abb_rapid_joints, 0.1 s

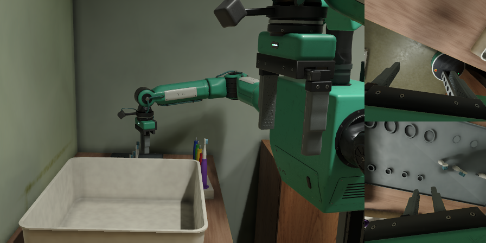R joints 91 93 -97 97 -91 85 -6, 437 -648 109, -1 0 -100, 16 -99 -1, 26. L joints 166 68 -134 97 118 -115 25, 432 488 473, 0 0 -100, 0 -100 0, 110. Torso joints 599. Base. Camera 685 968 606, -23 -95 -23, -97 23 2
T_ROB_R: MoveAbsJ [91.4,93.2,-97.3,96.7,-90.5,84.5,-6.0], vmax, fine, tool0;
T_ROB_R: g_MoveTo 26.3;
T_ROB_L: MoveAbsJ [166.2,67.7,-134.2,97.3,118.2,-115.3,25.5], vmax, fine, tool0;
T_ROB_L: g_MoveTo 110.0;
Set_torso [598.7];
Set_base [0.0,0.0,0.0];

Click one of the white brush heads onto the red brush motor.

T_ROB_R: MoveAbsJ [90.0,87.7,-97.2,86.0,-89.7,83.0,-7.7], vmax, fine, tool0;
T_ROB_L: MoveAbsJ [166.3,67.7,-134.2,97.4,118.2,-115.3,25.5], vmax, fine, tool0;
Set_base [-0.1,0.0,0.0];
